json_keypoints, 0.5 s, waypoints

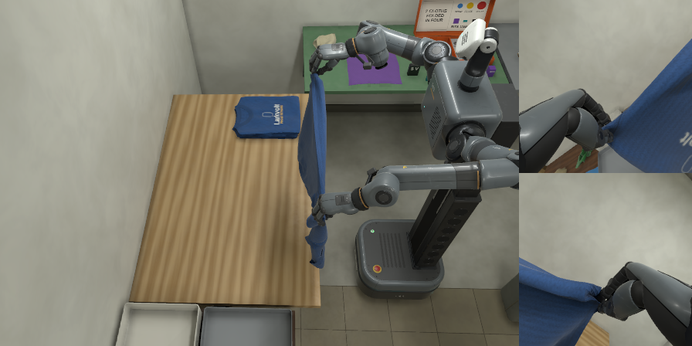R 554 -78 708, 48 1 -88, 88 2 48, 0, tips 15 39 124, 24 52 125, 6 50 126, -13 48 121. L 544 445 614, 27 0 -96, -96 -2 -27, 2, tips 14 -36 124, 24 -54 125, 6 -55 126, -13 -47 121. Base. Camera 655 1104 1758, 6 -58 -81, -100 -4 -5
{"right": {"points": [496.9, -79.4, 813.8, 545.4, -78.3, 703.6, 563.0, -77.9, 713.1], "thumb": [15.1, 38.8, 124.2], "index": [23.9, 52.2, 125.2], "middle": [5.6, 50.1, 125.8], "ring": [-12.6, 47.5, 120.9]}, "left": {"points": [511.9, 444.3, 729.5, 533.5, 444.5, 611.0, 555.2, 444.8, 617.0], "thumb": [14.2, -35.6, 123.9], "index": [24.1, -54.2, 125.2], "middle": [5.6, -54.9, 126.2], "ring": [-12.6, -47.4, 121.3]}, "base": [0.0, 0.0, 0.000]}

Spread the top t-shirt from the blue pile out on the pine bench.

{"right": {"points": [497.3, -79.0, 804.7, 545.4, -78.2, 694.3, 563.4, -77.7, 704.0], "thumb": [20.9, 70.5, 109.7], "index": [22.8, 34.5, 117.2], "middle": [5.6, 39.7, 120.1], "ring": [-13.0, 47.4, 120.9]}, "left": {"points": [511.3, 447.3, 721.3, 534.2, 447.7, 603.1, 553.5, 448.0, 608.5], "thumb": [20.4, -66.8, 110.3], "index": [23.1, -36.4, 117.3], "middle": [5.6, -42.8, 120.0], "ring": [-12.1, -47.4, 121.3]}, "base": [-0.1, 0.0, 0.000]}
